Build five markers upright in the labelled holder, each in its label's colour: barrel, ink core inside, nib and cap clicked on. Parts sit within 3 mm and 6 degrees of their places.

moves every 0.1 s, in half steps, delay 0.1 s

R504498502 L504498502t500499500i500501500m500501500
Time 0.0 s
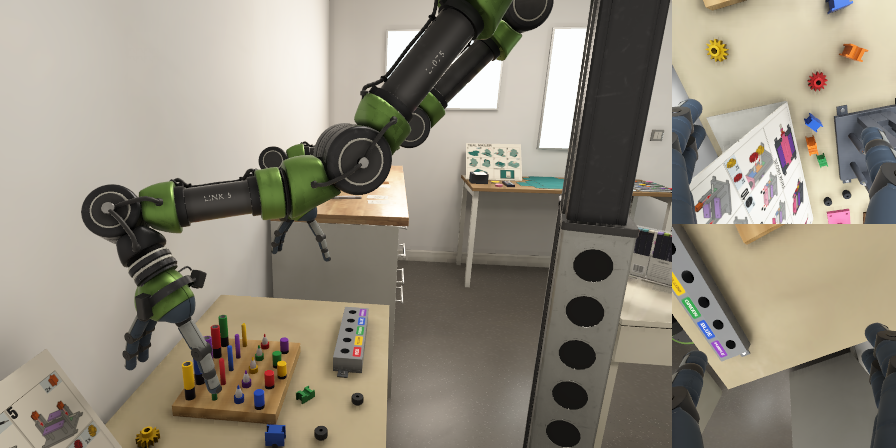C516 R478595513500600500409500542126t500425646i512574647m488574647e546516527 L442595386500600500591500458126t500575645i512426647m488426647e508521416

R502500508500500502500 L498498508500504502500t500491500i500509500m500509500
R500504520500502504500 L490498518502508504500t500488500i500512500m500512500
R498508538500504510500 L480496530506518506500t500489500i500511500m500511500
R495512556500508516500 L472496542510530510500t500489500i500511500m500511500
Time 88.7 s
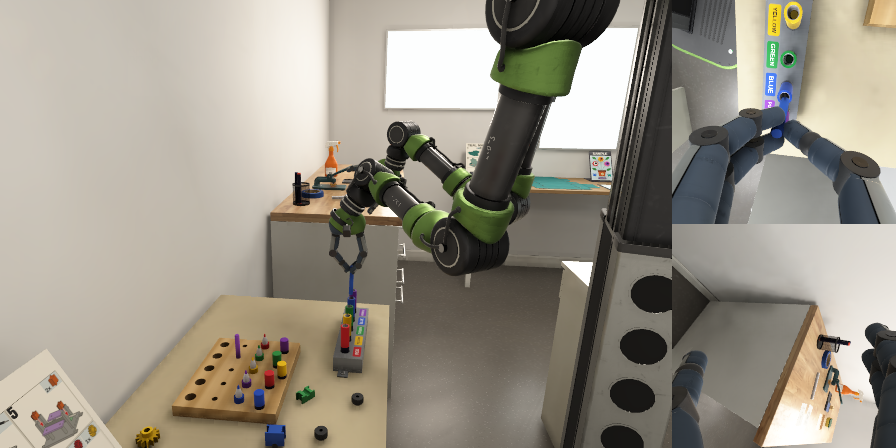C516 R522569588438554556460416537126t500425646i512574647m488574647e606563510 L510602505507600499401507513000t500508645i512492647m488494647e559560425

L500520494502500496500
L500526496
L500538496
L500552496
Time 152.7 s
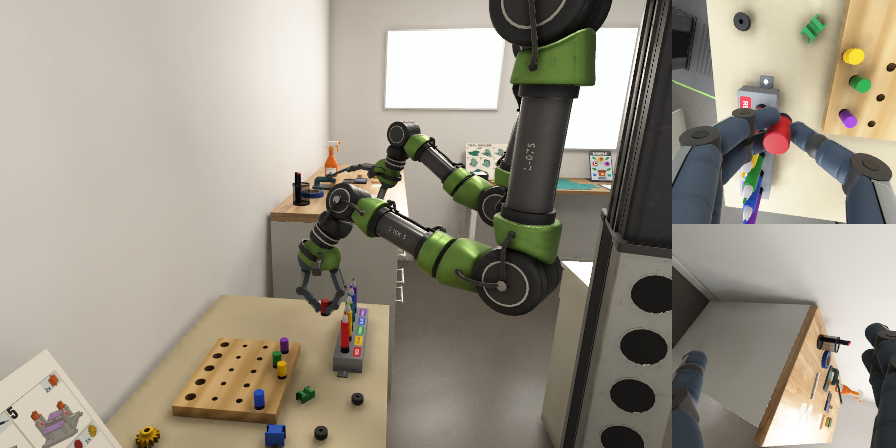C516 R522569587438554556460416537126t500425646i512574647m488574647e606563510 L498607463507600499401507513007t500512643i512488645m488486646e571564400

L558500541
L534500522
hold
hold
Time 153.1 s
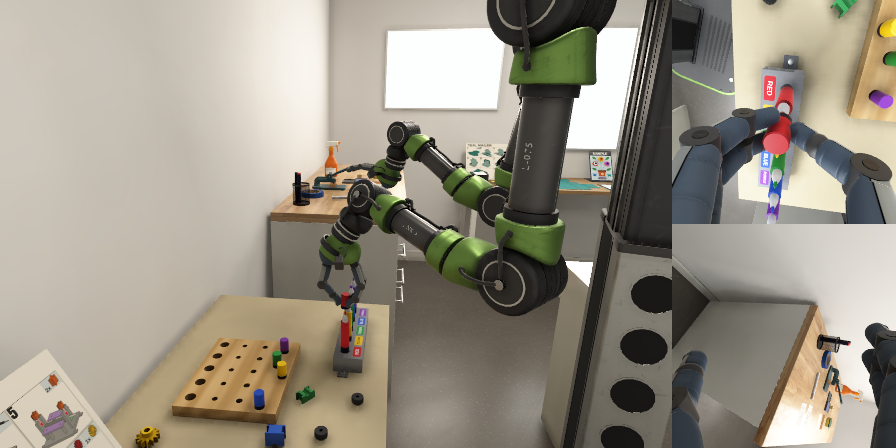C516 R522569587438554556460416537126t500425646i512574647m488574647e606563510 L506607469507600499401508513007t500512643i512488645m488486646e571564399

L502498498500500498500
hold
hold
L498510496500500496500t500475486i500521490m500525488
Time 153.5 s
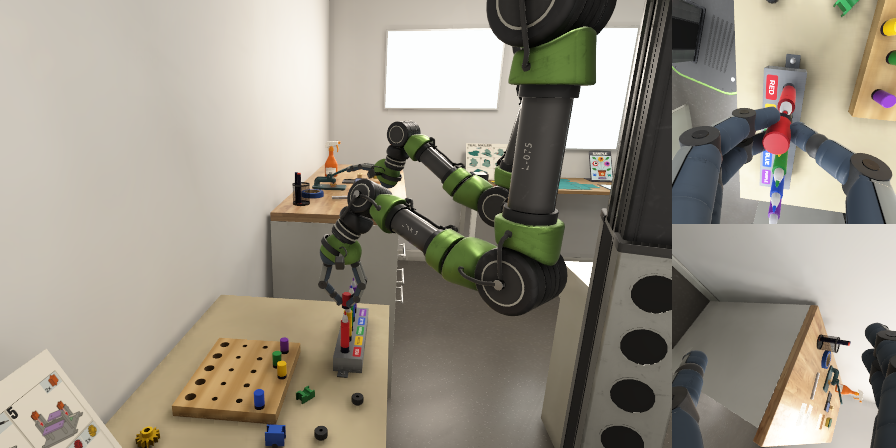C516 R521569587438554556460416537126t500425646i512574647m488574647e606563510 L506607469508600499401508513007t500512643i512488645m488486646e571564400

L496520494500500494500t500473484i500523489m500527486
L496532494t500472483i500524488m500528485
L498538496
L502546498
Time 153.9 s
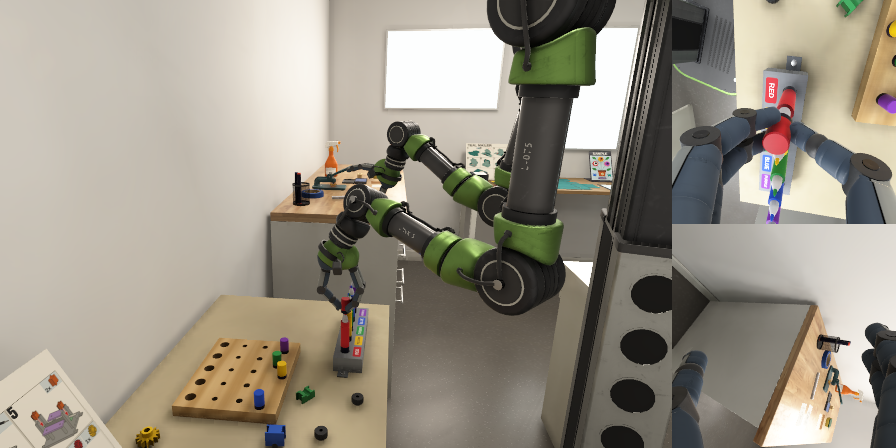C516 R522569587438554556460416537126t500425646i512574647m488574647e606563510 L505611468511599499401511513007t500511643i512489645m488486646e570564400

L502548498
L502546500
L502540500
L504538496t500472483i500524488m500526488
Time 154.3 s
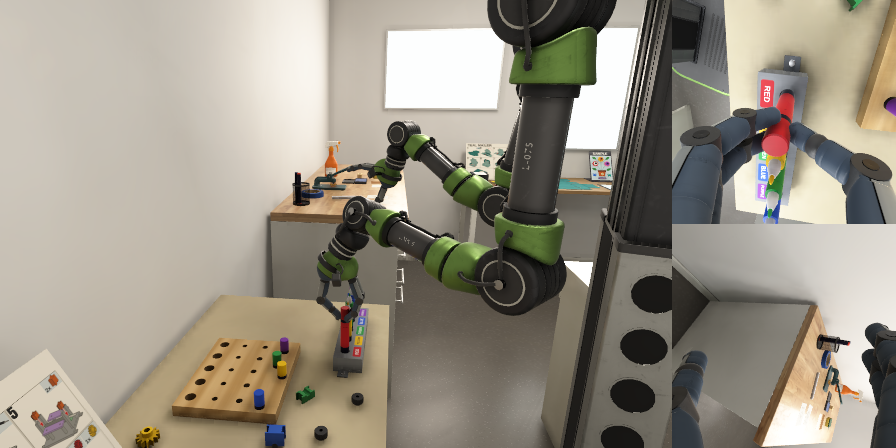C516 R522568587438554556460416537126t500425646i512574647m488574647e606562510 L505617469510599499401510513006t500510642i512489645m488485646e570563400

L504532494
L504516496
L504502496
L504500496
